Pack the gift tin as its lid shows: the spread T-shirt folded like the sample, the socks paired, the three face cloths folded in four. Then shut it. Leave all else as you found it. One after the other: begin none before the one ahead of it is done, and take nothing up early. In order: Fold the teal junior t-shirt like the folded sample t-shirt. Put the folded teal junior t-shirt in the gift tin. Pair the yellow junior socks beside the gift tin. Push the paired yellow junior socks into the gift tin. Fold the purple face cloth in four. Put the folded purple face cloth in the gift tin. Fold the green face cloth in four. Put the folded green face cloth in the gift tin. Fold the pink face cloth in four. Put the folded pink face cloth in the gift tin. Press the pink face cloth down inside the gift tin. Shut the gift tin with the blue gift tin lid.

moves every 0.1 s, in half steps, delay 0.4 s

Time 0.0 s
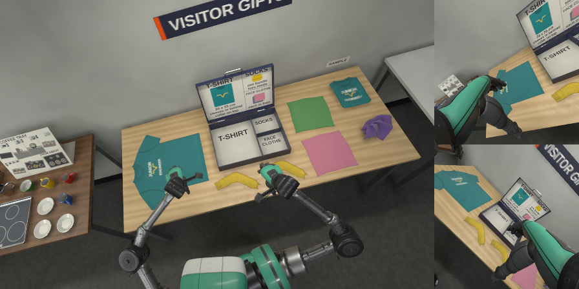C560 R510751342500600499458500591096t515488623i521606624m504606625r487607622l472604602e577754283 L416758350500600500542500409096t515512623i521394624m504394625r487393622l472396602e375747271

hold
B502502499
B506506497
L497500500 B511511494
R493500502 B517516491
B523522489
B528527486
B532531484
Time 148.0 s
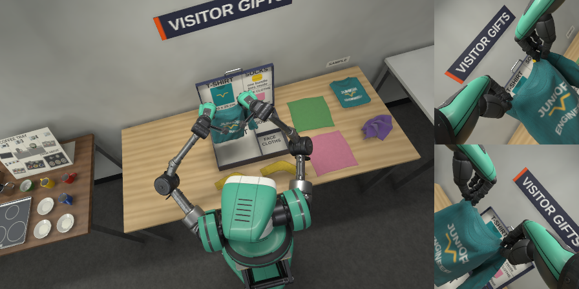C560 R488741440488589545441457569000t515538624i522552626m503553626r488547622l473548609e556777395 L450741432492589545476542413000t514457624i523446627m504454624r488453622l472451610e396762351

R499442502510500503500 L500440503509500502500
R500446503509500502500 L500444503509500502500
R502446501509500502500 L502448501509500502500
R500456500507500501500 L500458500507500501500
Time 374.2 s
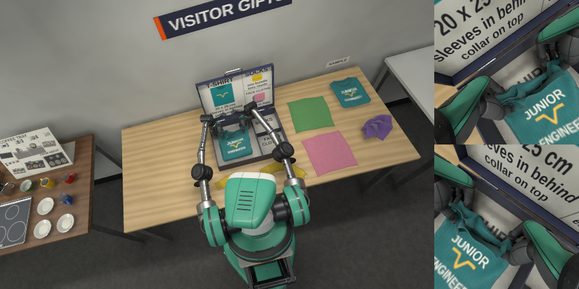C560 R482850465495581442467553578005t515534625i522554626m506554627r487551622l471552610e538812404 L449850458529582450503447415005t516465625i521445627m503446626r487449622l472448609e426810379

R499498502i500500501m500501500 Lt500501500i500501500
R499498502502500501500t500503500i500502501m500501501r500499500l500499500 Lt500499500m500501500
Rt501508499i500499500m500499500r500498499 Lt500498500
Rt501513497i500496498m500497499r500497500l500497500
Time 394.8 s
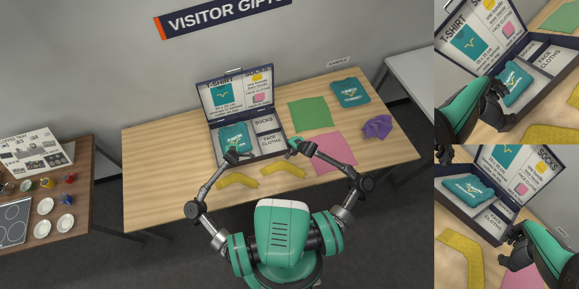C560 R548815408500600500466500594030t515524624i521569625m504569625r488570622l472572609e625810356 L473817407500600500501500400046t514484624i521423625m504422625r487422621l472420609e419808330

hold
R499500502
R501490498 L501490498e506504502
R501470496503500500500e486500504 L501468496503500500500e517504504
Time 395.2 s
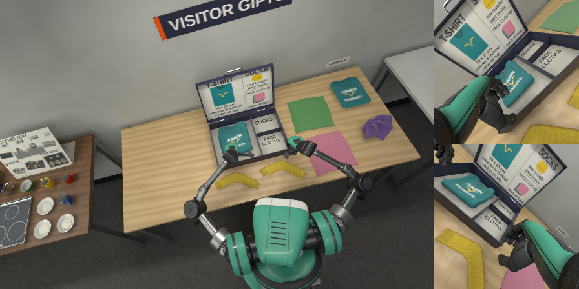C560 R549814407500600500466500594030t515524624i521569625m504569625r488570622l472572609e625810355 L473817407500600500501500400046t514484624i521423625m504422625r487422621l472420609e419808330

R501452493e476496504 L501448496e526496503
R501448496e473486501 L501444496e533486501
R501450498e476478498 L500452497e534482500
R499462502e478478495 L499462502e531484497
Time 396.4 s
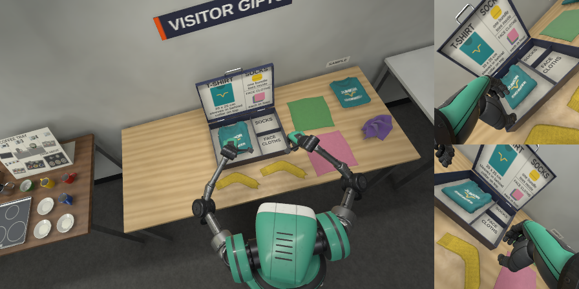C560 R549801408500600500466500594030t515524624i521569625m504569625r488570622l472572609e616806355 L473804407500600499500499400046t514484624i521423625m504422625r487422621l472420609e431806331

R504504498500496500500 L510502498500508500500t500498500i500501500m500502500l500501500
R507508498500492500500 L514506496500514500500
R509510495502490501500 L517508496500518500500t500501500
R511512493502488501500 L519510495500520500500t500501500
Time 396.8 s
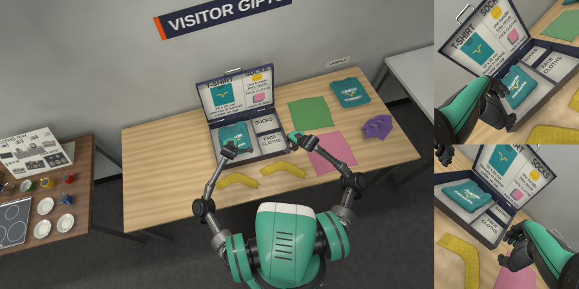C560 R548801408500600500465501594036t515521624i521572625m504573625r488573622l472575609e616806355 L473803407500600500499500400043t515482624i521424625m504424625r487424621l472422609e431806331

R511516491500488500500 L524512494501524498500
R511520491500488500500 L524516494501524498500
R512522492500488500500 L522518492500524500500
R511522491500486500500 L524518494500524500500
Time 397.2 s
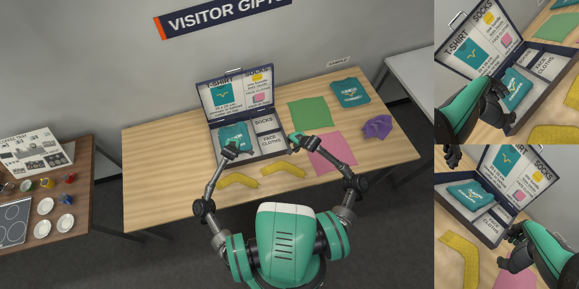C560 R550803407500600500459500591042t515518624i521575625m504575625r488576622l472578609e619808353 L476805406500600499487499401042t515481624i521424625m504425625r487424621l472422609e431808330

R512522489500486500500 L525520492500526500500
R512524489500486500500 L525522492501524498500
R512526489500488500500 L525522492501524498500
R513526487500488500500 L524524494500524500500
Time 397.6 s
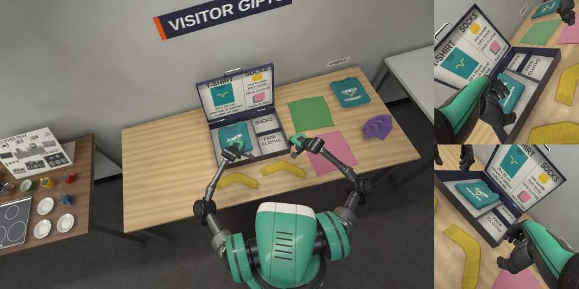C560 R552808405500600500450500587042t515518624i521575625m504575625r488576622l472578609e624810349 L481809405500600500470500405042t515482624i521424625m504425625r487424621l472422609e431811330

R513526487500488500500 L525526492500524500500
R513528487500486500500 L525528492500524500500
R510530488500486500500 L526528491500526500500
R512530486500488500500 L525526492500526500500
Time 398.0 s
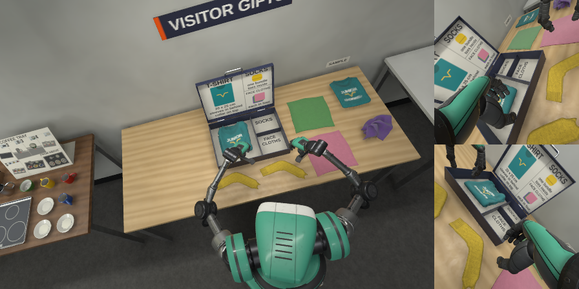C560 R555814403500600500442500582042t515518624i521575625m504575625r488576622l472578609e628812344 L487814404500600500453500412042t515482624i521424625m504425625r487424621l472422609e432814329

R512530486500488500500 L525528492501524498500
R512532486500486500500 L526530491501524498500
R512532486500484500500 L526532491500524500500
R513536485500484500500 L526534491500524500500
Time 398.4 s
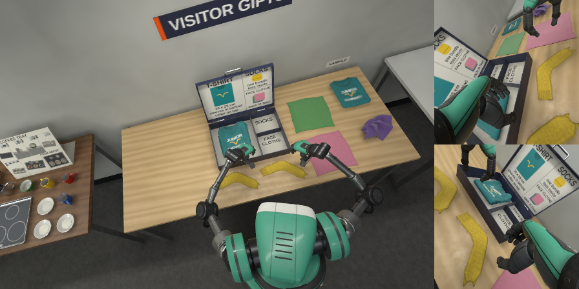C560 R558820400500600500435500576042t515518624i521575625m504575625r488576622l472578609e633813338 L492820402500600500437500422042t515482624i521424625m504425625r487424621l472422609e434818329

R513538482500484500500 L527536489500524500500
R513540482498484499500 L527540489500524500500
R513540482500484500500 L527542489500524500500
R511542481499484502500 L527544489500524500500
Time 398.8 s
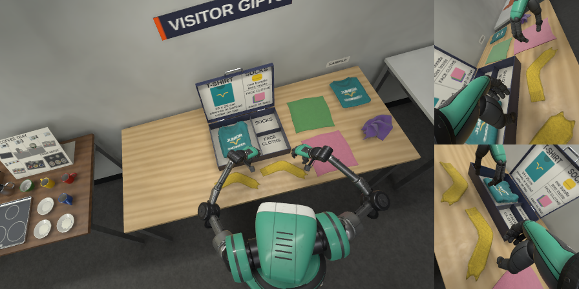C560 R560827397500600501427499568042t515518624i521575625m504575625r488576622l472578609e638813331 L498827400500600500424501435042t515482624i521424625m504425625r487424621l472422609e435821328

R512544479500484500500 L527544489500524500500
R511540483500486500500 L523540491500520500500
R510534485500488500500 L519534490500518500500
R507524488500490500500 L515526492500514500500
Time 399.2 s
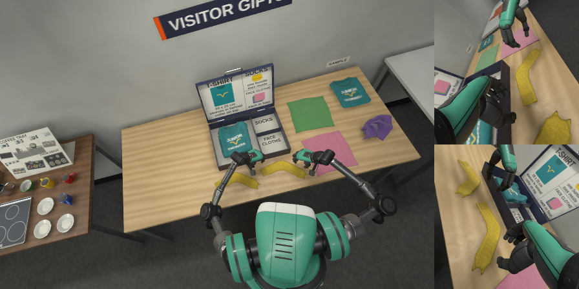C560 R563836393499600500419500559042t515518624i521575625m504575625r488576622l472578609e643810324 L504836398500600500414500449042t515482624i521424625m504425625r487424621l472422609e438825328

R505516491 L509516495500510500500
R503508497498498499500 L505508497
hold
L500500500
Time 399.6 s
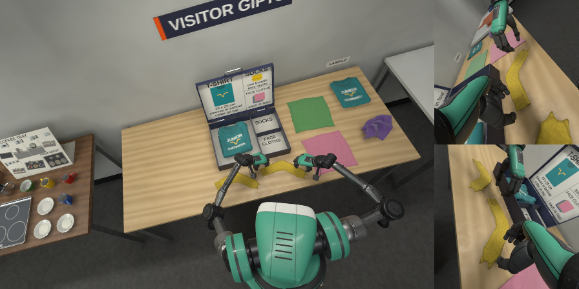C560 R565844390499600500414499552042t515518624i521575625m504575625r488576622l472578609e646806320 L508844396500600500408500461042t515482624i521424625m504425625r487424621l472422609e440828327

hold
R501500498 L500500500
R500504497 L503504500
R500508497 L503510500
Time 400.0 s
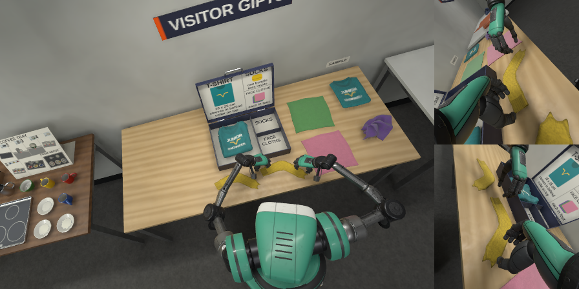C560 R565845389500600500414500551042t515518624i521575625m504575625r488576622l472578609e646806320 L509845395500600500407500463042t515482624i521424625m504425625r487424621l472422609e440828327

R501514496 L504516498
R502520494 L505518497
R501524493 L508522496
R501524493 L508524496
R502524494 L507524498
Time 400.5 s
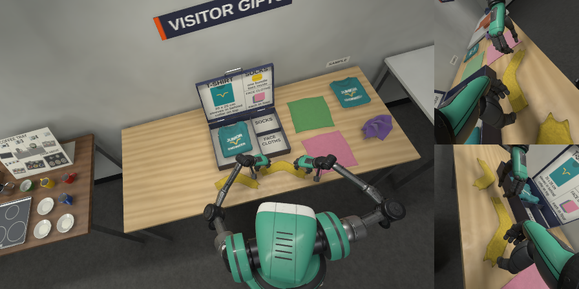C560 R565846389500600500414500551042t515518624i521575625m504575625r488576622l472578609e646805319 L509847396500600500407500463042t515482624i521424625m504425625r487424621l472422609e441829327

R502520494 L504520498
R501514496 L504514498
R500510497 L503510497
hold
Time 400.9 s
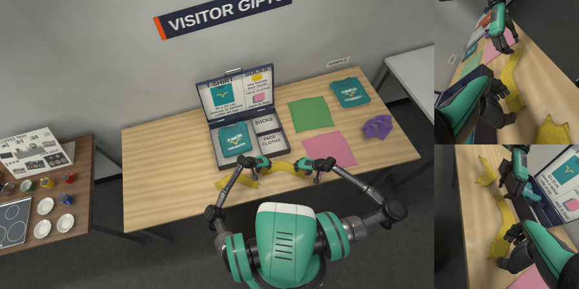C560 R566851388500600500414500551042t515518624i521575625m504575625r488576622l472578609e647803318 L511852395500600500407500463042t515482624i521424625m504425625r487424621l472422609e441831325

L500502500
hold
hold
R501504498 L500502500
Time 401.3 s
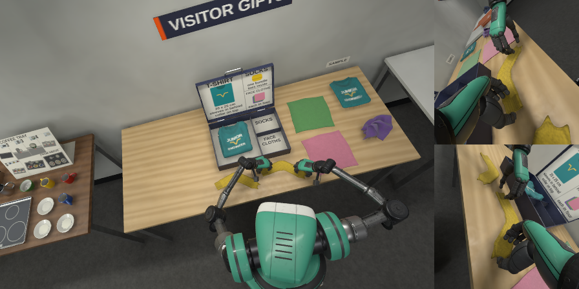C560 R566854387500600500414500551042t515518624i521575625m504575625r488576622l472578609e647802317 L511855394500600500407500463042t515482624i521424625m504425625r487424621l472422609e441833325

R501508498 L500508500
R500510500 L500512500
R499510502 L500512500
R500510500 L500510500
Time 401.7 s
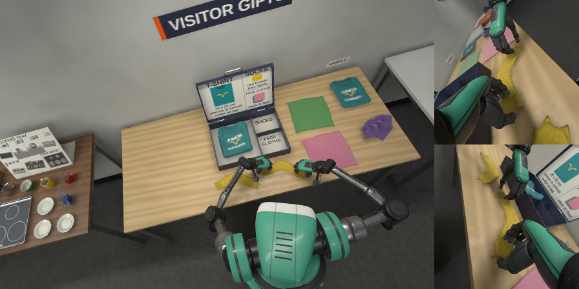C560 R566855387500600500414500551042t515518624i521575625m504575625r488576622l472578609e647802317 L511855395500600500407500463042t515482624i521424625m504425625r487424621l472422609e442833325

R500510500 L500510500
hold
hold
hold
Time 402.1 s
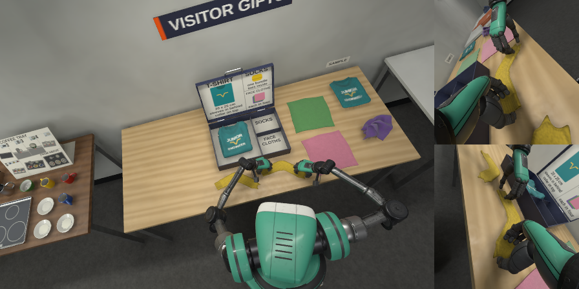C560 R566857387500600499414500551042t515518624i521575625m504575625r488576622l472578609e647803317 L511857395500600500407500463042t515482624i521424625m504425625r487424621l472422609e442834324

hold
hold
R501502498
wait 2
Rt500503500i500498500m500498500r500497500l500496500 L501500498t500497500i500502500m500503500r500503500l500502500
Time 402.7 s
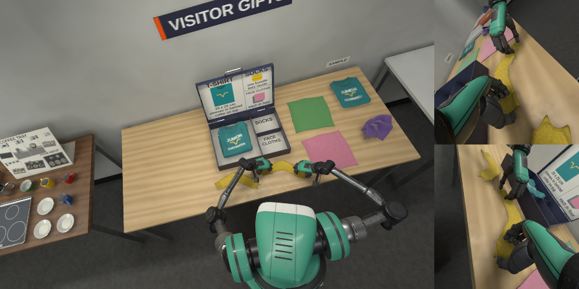C560 R566858387500600500414500551042t515518624i521575625m504575625r488576622l472578609e647804317 L511858395500600500407500463042t515482624i521424625m504425625r487424621l472422609e442834324

R499500502t500505500i500496500m500495500r500494500l500494500 L503500500t500495500i500504500m500505500r500505500l500504500
R497500503l500494500 L504500501i500504500m500505500r500505500
R496502502t500504500i500496500m500495500r500494500l500494500 L506500502t500496500i500504500m500505500r500505500l500504500
R496502502t500503500i500496500m500495500r500494500l500495500 Lt500496500i500504500m500505500r500505500l500504500
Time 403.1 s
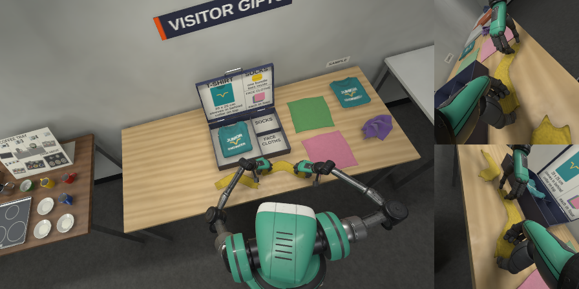C560 R566858387500600500414500551041t515519624i521574625m504575625r488575622l472577609e647803317 L511858395500600500407500463041t515481624i521425625m504425625r487425621l472422609e442834324

Rt500503500i500496500m500495500r500494500l500495500 L503498503t500496500i500504500m500505500r500505500l500505500
R499500502t500503500i500496500m500496500r500494500l501495500 L503498503t500496500i500504500m500505500r500505500l500505500
R496500502t500503500i500496500m500496500r500494500l501495500 L504500501t500496500i500504500m500505500r500505500l501506500
Rt500503500i500496500m500496500r500494500l500495500 L504500501t500496500i500504500m500505500r500505500l501506500
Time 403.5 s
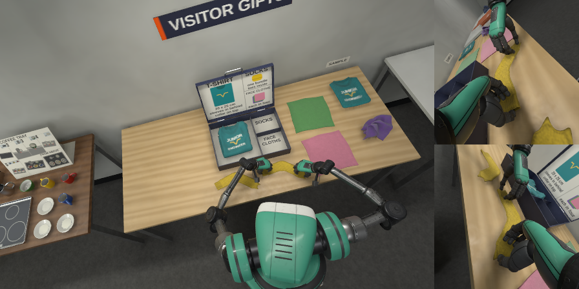C560 R565858387500600500414500551030t515524624i521569625m504569625r488567622l472569609e646806318 L512858395500600500407500463030t515476624i521430625m504432625r487432621l472427609e442834324

R496500502t500504500i500496500m500496500r500494500l500496500 L506500502t500495500i500504500m500505500r500505500l500506500
R497500503i500496500m500496500r500494500l500495500 Lt500496500i500504500m500505500r500505500l500505500
R497502503t499504500i500496500m500496500r500494500l500495500 L504498501t500495500i500504500m500505500r500505500l500506500
R496502502t499504500i500496500m500496500r500494499l500495500 L504498501t500495500i500504500m500505500r500505500l500506500
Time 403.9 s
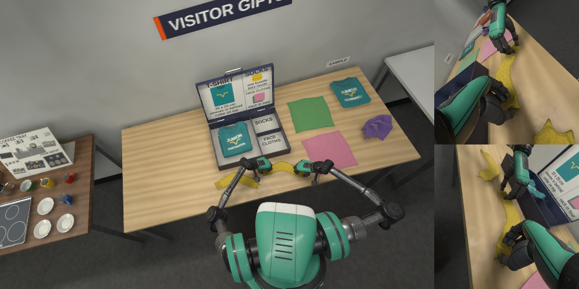C560 R564858388500600500414500551022t516527624i521564625m504564625r488560622l473562609e646808318 L513858395500600500407500463020t515471624i521435625m504438625r487438621l473435609e443834325

Rt500504500i500496500m500496500r500494499l500495500 L504500501t500495500i500505500m500506500r500505500l500506500
R497500500t500504500i500496500m500496500r500495500l500495500 L504500501t500495500i500505500m500506500r500505500l500506500
R496500502t500504500i500496500m500496500l500495500 L504500501t500495500i500505500m500506500r500505500l500506500
Rt500505500i500496500m500496500l500496500 Lt500495500i500505500m500506499r500505500l500506500
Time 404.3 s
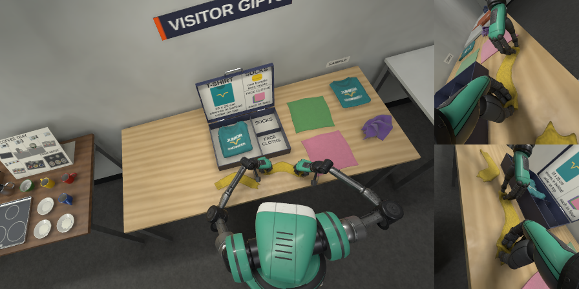C560 R564858388500600500414500551012t515532624i521559625m504559625r488552622l472556609e645810319 L514858396500600500407500463009t515465625i521439625m504444626r487444622l472442610e444833325

Rt500505500i500496500m500496500 Lt500494500i500505500r500504500
Rt500505500i500496500m500495500 Lt500492499i500506499
Rt500506500i500495500m500495500 Li500507499
Rt500507500i500494499m500495500 Lt500497498i500507498
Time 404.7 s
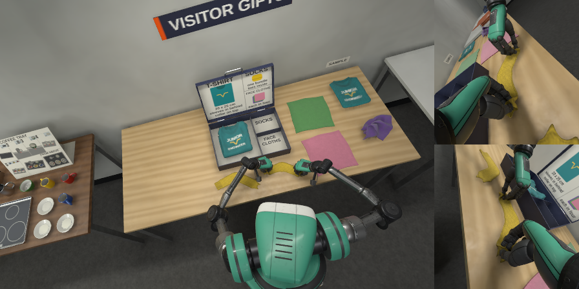C560 R563858389500600500414500551003t515536624i521554625m504554625r488548622l472550609e645812319 L515858396500600500407500463000t515461625i521445626m504450626r487450622l472449610e444833326

Ri500495499m500497500 Lt501484495i499508497m501506498
Rt501516494i499491497m500496498 Lt502472489i498513494m501509496
Rt503529488i498484494m500492496 Lt504463482i497518491m501510494
Rt504537482i498479491m501490494 Lt504464483
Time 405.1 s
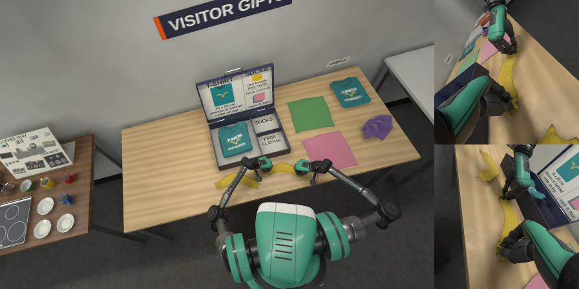C560 R563858389500600500414500551000t515538626i521552626m504550626r488547622l472549609e645812319 L515858396500600500407500463000t515461626i522447626m504450626r487453622l472451610e444833326

hold
hold
Li495519492
hold
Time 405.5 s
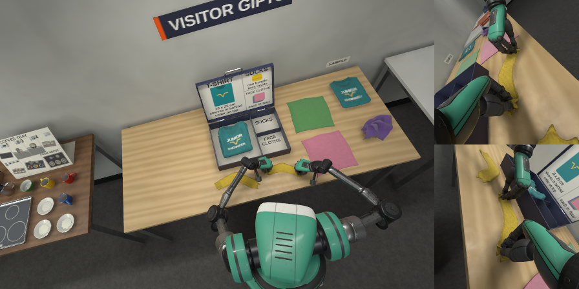C560 R563858389500600500414500551000t513539626i518552626m503549626r488547622l472549609e645812319 L515858396500600500407500463000t516458625i524447626m502452625r487453622l472451610e444833326

hold
Li496520491
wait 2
R500500500 L500498500
R498492499 L500490500
R497482500 L500480500
R493468499 L497466497
R488458498 L495458496
